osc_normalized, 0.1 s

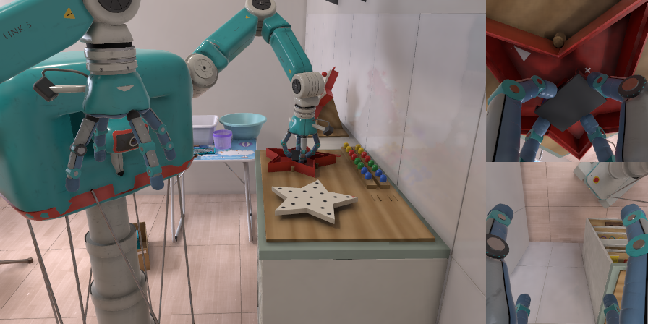R 393 -146 247, 0 0 -100, 1 100 0, 126, tips 0 -73 123, 72 0 123, 0 72 123, -72 0 123. L 212 519 40, -12 7 -99, 67 -73 -13, 58, tips 0 35 123, 23 0 120, 0 -36 123, -30 0 122. Base. Camera 845 -389 436, -65 68 -36, 73 69 -2

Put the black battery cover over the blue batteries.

[0.000, 0.000, 0.000, 0.000, 0.000, 0.000, -1.00, 0.000, 0.000, 0.000, 0.000, 0.000, 0.000, 0.000, 0.000, 0.000, 0.000, 0.000, 0.000, -0.007, 0.005, -0.004, 0.000, 0.000, 0.000, 0.31, 0.000, 0.000, 0.000, 0.000, 0.000, 0.000, 0.000, 0.000, 0.000, 0.000, 0.000, 0.000, 0.000, 0.000, 0.000]
